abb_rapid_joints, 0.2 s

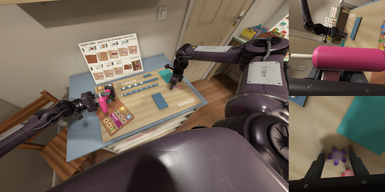R joints 102 60 -125 82 -65 9 78, 497 -429 24, 0 -1 -100, 56 -83 1, 52. L joints 61 57 -90 97 -8 46 -24, 484 43 144, 1 -99 -11, -18 11 -98, 48. Torso joints 700. Base. Head -23 55. Camera 123 -29 600, 53 -22 -82, -38 -92 0
T_ROB_R: MoveAbsJ [101.6,60.3,-125.4,82.0,-65.4,8.6,78.1], vmax, fine, tool0;
T_ROB_R: g_MoveTo 52.1;
T_ROB_L: MoveAbsJ [61.4,57.0,-89.8,97.0,-7.7,46.1,-24.3], vmax, fine, tool0;
T_ROB_L: g_MoveTo 47.6;
Set_torso [700.2];
Set_base [0.0,0.0,0.0];
Set_head [-22.6,55.0];

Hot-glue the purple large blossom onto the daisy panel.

T_ROB_R: MoveAbsJ [101.6,60.2,-125.3,81.8,-65.6,8.8,78.5], vmax, fine, tool0;
T_ROB_R: g_MoveTo 35.1;
T_ROB_L: g_MoveTo 47.0;
Set_base [0.0,-0.1,0.0];
